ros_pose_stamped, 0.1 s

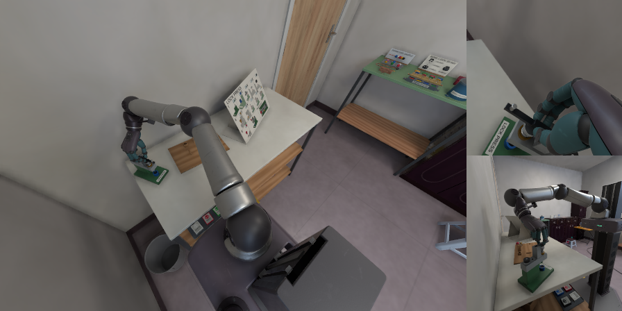R 627 126 163, -12 -6 -99, -48 88 1, 4, tips 15 37 124, 24 57 125, 6 56 125, -10 43 56, -21 41 51. Base. Camera 0 106 805, 46 -39 -80, -65 -76 0
pose: {position: {x: 0.6268, y: 0.1259, z: 0.1634}, orientation: {x: 0.245, y: -0.967, z: 0.012, w: 0.065}}
gripper: {position: 0.0044}
thumb: {thumb_x: 0.0148, thumb_y: 0.0372, thumb_z: 0.1241}
index: {index_x: 0.0240, index_y: 0.0569, index_z: 0.1249}
middle: {middle_x: 0.0055, middle_y: 0.0562, middle_z: 0.1250}
ring: {ring_x: -0.0098, ring_y: 0.0427, ring_z: 0.0561}
little: {little_x: -0.0214, little_y: 0.0415, little_z: 0.0509}
base: {forward: 0.0000, left: 0.0000, turn_left: 0.000}

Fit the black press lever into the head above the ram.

pose: {position: {x: 0.6256, y: 0.1248, z: 0.1586}, orientation: {x: 0.246, y: -0.968, z: 0.013, w: 0.052}}
gripper: {position: 0.0000}
thumb: {thumb_x: 0.0159, thumb_y: 0.0504, thumb_z: 0.1202}
index: {index_x: 0.0226, index_y: 0.0499, index_z: 0.1229}
middle: {middle_x: 0.0057, middle_y: 0.0494, middle_z: 0.1220}
ring: {ring_x: -0.0099, ring_y: 0.0429, ring_z: 0.0559}
little: {little_x: -0.0211, little_y: 0.0415, little_z: 0.0508}
base: {forward: 0.0000, left: 0.0001, turn_left: 0.000}
